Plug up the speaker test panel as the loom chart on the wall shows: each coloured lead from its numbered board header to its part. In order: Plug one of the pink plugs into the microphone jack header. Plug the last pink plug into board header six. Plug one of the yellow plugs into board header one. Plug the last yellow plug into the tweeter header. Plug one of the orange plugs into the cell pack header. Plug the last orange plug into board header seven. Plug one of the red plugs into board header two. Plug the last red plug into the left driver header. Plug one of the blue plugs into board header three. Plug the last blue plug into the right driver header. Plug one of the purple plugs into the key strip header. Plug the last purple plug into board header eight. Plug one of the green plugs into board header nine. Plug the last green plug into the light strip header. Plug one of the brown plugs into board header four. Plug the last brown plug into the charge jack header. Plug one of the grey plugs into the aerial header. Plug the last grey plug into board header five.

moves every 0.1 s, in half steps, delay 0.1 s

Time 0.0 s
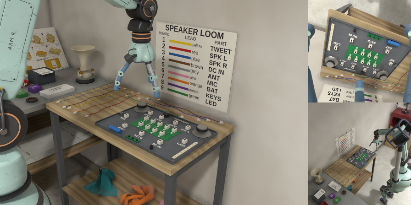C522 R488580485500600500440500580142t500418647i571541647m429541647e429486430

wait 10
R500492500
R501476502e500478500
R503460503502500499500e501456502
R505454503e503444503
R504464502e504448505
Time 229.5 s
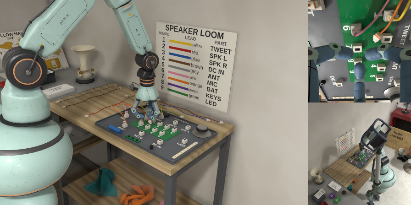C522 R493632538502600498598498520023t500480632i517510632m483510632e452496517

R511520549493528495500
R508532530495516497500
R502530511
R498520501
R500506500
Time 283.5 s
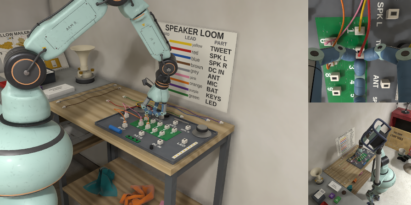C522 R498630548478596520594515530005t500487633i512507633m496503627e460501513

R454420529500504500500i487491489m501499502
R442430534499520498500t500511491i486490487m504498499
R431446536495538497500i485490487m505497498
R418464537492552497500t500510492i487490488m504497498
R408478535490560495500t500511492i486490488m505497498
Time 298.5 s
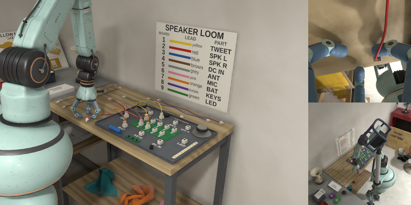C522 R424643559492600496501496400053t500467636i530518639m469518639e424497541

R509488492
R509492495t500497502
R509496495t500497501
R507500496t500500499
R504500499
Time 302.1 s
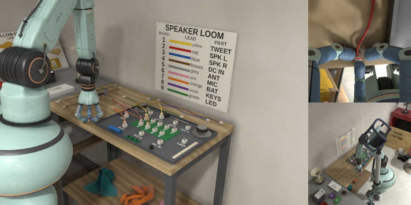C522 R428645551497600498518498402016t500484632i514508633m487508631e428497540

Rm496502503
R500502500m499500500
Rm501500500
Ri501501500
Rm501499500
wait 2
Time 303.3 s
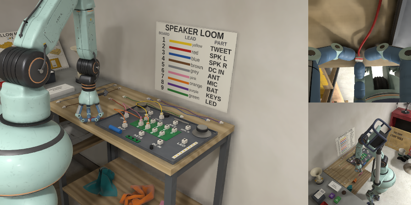C522 R428646552495600494529496405018t500483632i515509632m485508632e428498541

R498502501497486503500
Rm500500501
R500502500500498500500
R500504500
hold
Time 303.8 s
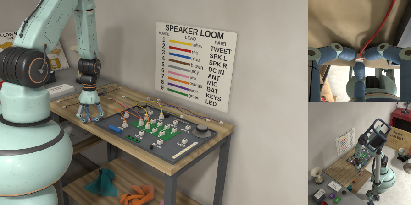C522 R428646552494600492538495408018t500483632i515509632m486508632e428499541

hold
Rm499501502
hold
Rm499501503
hold
R500502500502502499500
R500502500503504497500
R499504498504506499500m498501503
R499502496506508498500
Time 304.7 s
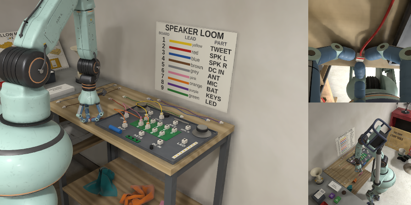C522 R428646552495600494536496407017t500483632i515509632m487508632e428498541

R499502496505506496500
Rm497502503
R499504498
Rm500500499
Rm501500499
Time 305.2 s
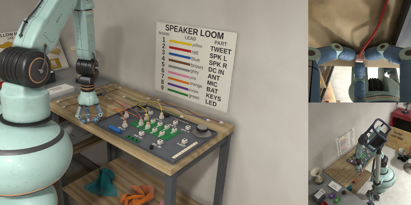C522 R428646551496600496533497406018t500483632i515509633m485509634e428498541

Rm501500498
hold
Rm500500499
hold
hold
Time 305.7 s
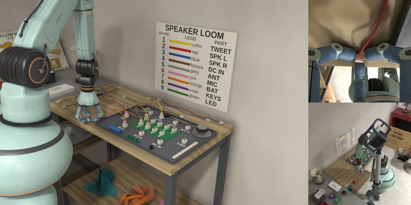C522 R428646551496600496533497406018t500483633i515509633m486509632e428498541

Rt500501500i499499500m500499500
Rt500505500i496498500m504498500
hold
Rt500502500i496498500m504498500
Rt500501498i497498497m503498497
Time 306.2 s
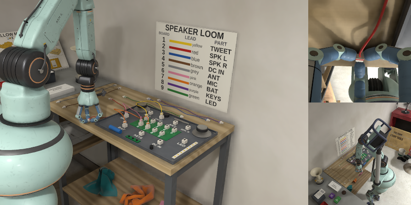C522 R428646551496600496533497406014t500486633i513508633m487508633e428498541

Rt500505495i492495493m508495493
Rt500510493i488492489m513492489
R500500500i489493491
R500498500i490493493
R500496500t500505498i494495498m507494494
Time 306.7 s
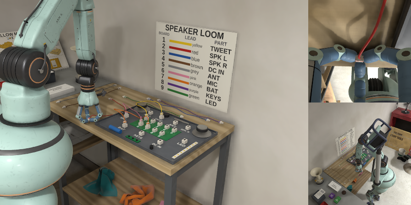C522 R428646551496600496533497406010t500487631i511507630m489507632e428498541

R500496500
R500494500
R500494500t500506497i494495496m508494493
R500494500
R500496500
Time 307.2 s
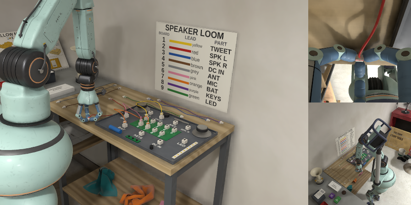C522 R428645551496600496533497406011t500487632i511507632m488507632e427497540

R500496500
hold
hold
R500500503500502500500
R503494516497506503500
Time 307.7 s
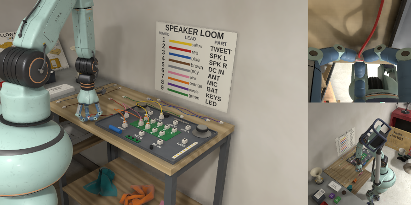C522 R428644551496600496533497406011t500487632i511507631m488507632e427496539

R508488530494508505500
R510492539492510507500
R510500542492510507500
R507512536492510507500
R504518523495508507500
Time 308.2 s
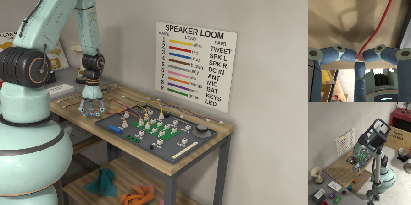C522 R430644561490599490525492403011t500487632i511507631m488507632e428499542

R504514510m508493492
R503506503500502500500
hold
hold
Rt500504497i496496497m506495494
Rt500501499i499498499m502498498
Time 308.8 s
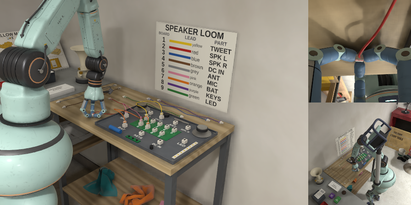C522 R430646562489599489523492403011t500487632i511507631m488507632e429501543

Rt500499500i501500500m499501500
Rt500497500i502502500m497502500
Rt500495500i504503500m495503500
Rt500494500i505503500m495503500
hold
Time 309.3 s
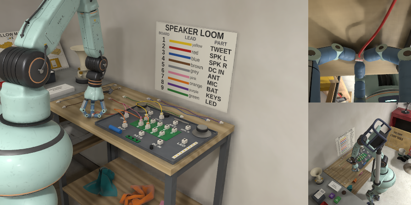C522 R430646562489599489523492403019t500482632i514509632m485509632e429501543

Rt500498500
hold
hold
hold
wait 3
R496502495494516508500
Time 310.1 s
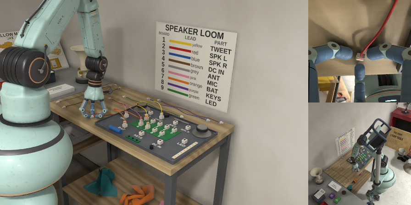C522 R430646562489599489523492403025t500479632i517511632m482510632e429501543

R495504491489528515500
R498502494492522512500
hold
Rt500500501i500499501
hold
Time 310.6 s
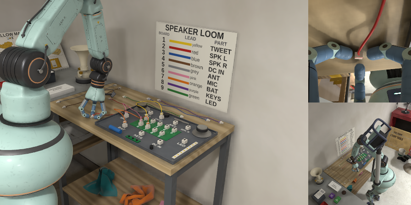C522 R429646561480597486509488401025t500479632i517511632m482510632e432503544

Rt500505500i496497500m504497500
R500504500i496497500
R498504501t500505500i496497500m504497500
Rt500503500i496498500m504498500
Rt500503500i496498500m504498500
Rt500498500i501500500m504498500
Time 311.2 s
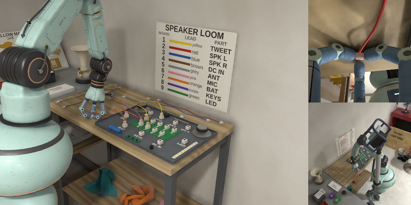C522 R429646561480597486509488401013t500485632i512508632m487507633e432503544

Rt500501499i498498498m502499498
Rt500504497i494495495m506497495
Rt500508496i490493493m509495492
R500498500t500508495i490493492m509495493
R500494500t500508496i490493493m507496496
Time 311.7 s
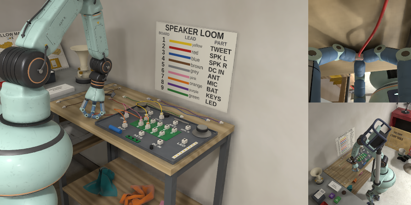C522 R429646561480597486509488401007t500486631i510507631m493504629e432503544

R500492500
R500492500
R500494500t500508495
R500496500
hold
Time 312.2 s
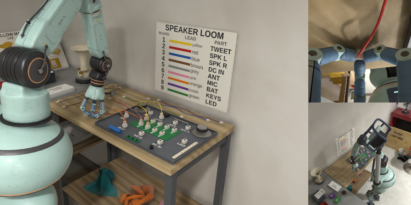C522 R429644561480597486509488401007t500486632i510507632m493504630e431502543

R500498500
hold
Ri490492492
R501496502t500507495m505496496
R501478502t500506496i492493494m504497497
R503454500500498500500t500505497i493493495m503497498
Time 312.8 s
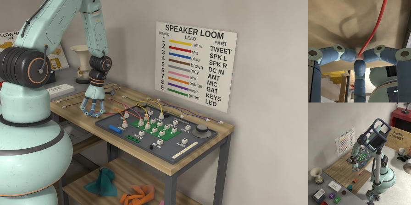C522 R429643561480597486509488401007t500486632i510507632m493504630e430500541

R511430504500486497500i494494495m502498499
R523414512503472495500t500504497
R536416517506456492500i495494496m501498499
R547426520511440491500m501499499
R557440520511436491500t500504498i496494496
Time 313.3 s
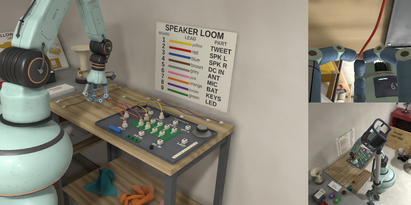C522 R435623564488598487534491406007t500486632i510507632m493504630e424487529

R568448515512434492500
R577458507513434494500
R582468497515434495500
R585478488516434497500m500499500
R586488481514434498500
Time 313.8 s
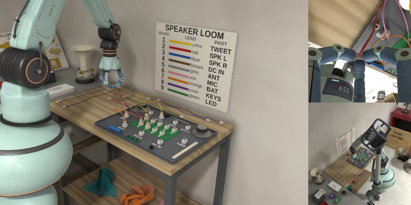C522 R456611566499600497583499444007t500486632i510506632m493504630e427483520

R587494478514434501500
R588496474515432503500
R586502471514434504500
R586508465514436507500
R584520459511446506500
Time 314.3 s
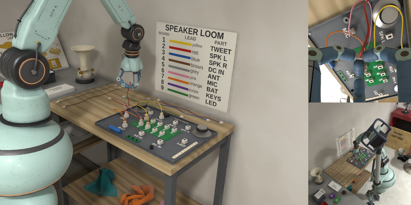C522 R480610560494599509600506503007t500486632i510506632m492503630e439487515

R583534455508456503500
R565556459504474502500
R540570470
R521564484
R507546496
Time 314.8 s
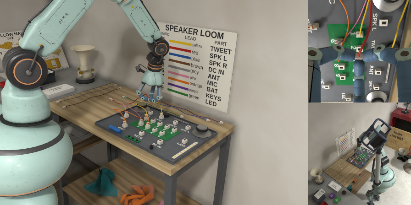C522 R496623550487598512595509530007t500486632i510506632m492503630e455498515

R500524500
Rt500505497i497494496m500501500
hold
hold
R497516500
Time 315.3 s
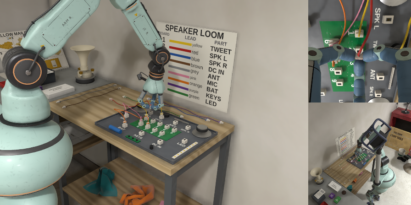C522 R497628550488599512595508529008t500486632i511506632m492504630e456499516

R494534502499498498500
R495546504497498497500
R495546504497500497500
R497542503
R500532500499500498500
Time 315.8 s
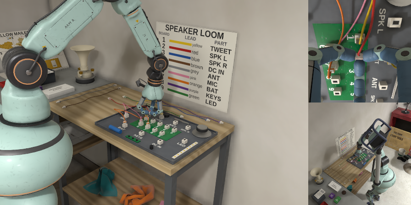C522 R496638550489599510595507530008t500486632i511506632m492504630e460506520

R505518496499500498500
R508506493t500504497i497495497m501500499
R506498492499500498500t500503499i496497498m501500500
R505496493497500497500
R505498496495500494500
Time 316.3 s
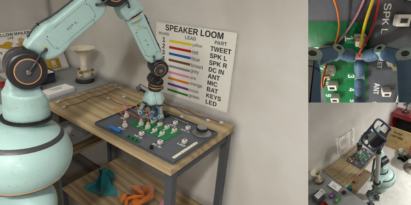C522 R497641549490599509595507530008t500486632i511507632m493504630e461507520

R503498497493500492500i497498499m499500501
R503496497495500494500t500503499i496498498
R505496496495500494500
R505498496493500492500
R505500496493500492500
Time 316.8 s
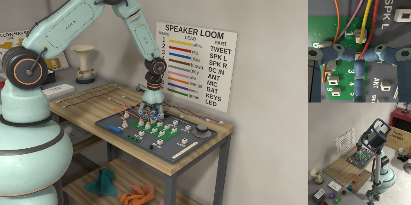C522 R498640548496600504596502530009t500485633i511508633m492504631e459505521

R503500497493500495500
hold
R497500503499500498500
R495500504
R495498504
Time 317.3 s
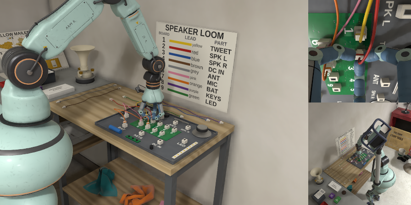C522 R498640548500600500596500530008t500486633i510509633m492504631e458505522

R497494503
R500490500
R503490497
R506492495
R508494493
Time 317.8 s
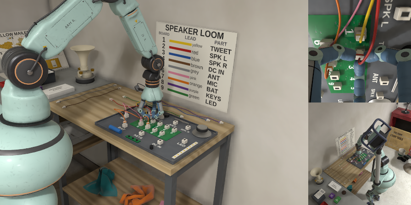C522 R498638548500600500596500530008t500486633i510509633m492504631e457504521

R509496492
R508498493
hold
hold
hold
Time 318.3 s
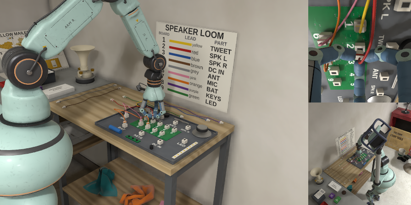C522 R500637546500600500596500529008t500486633i510509633m492504631e458504521

R502502499501490504500t500505497i495494496m503498498
R506504498504482507500t500506496i494493495m504498497
R506506498504488505500i494493495
R502506499m502499499
Rt500507496i493492494m503499498
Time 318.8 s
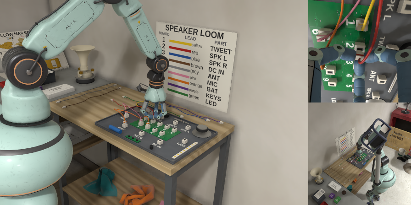C522 R501638546496600502593503538006t500486633i509509633m495503629e460505520

Rt500508495i492491493m504498497
Rm505497497
Rt500509495i491490492
R500500500501498502500t500509494i490489491m506497496
R500498500504490505500t500510493
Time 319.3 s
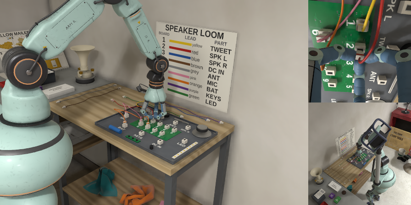C522 R500639546496600503592503538005t500486633i508509633m495502629e460505520

R501498502507482505500
R501500502505488503500
R500502500
R500502500t500509494i492488492m505497496
hold
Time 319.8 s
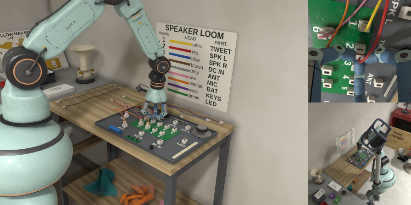C522 R500639546493600505589504545005t500486633i508509633m495502629e461506519

Rt500510494i490490492m506497496
hold
hold
R500502500503500503500
R500502500505500506500t500509495i493490493m504498497
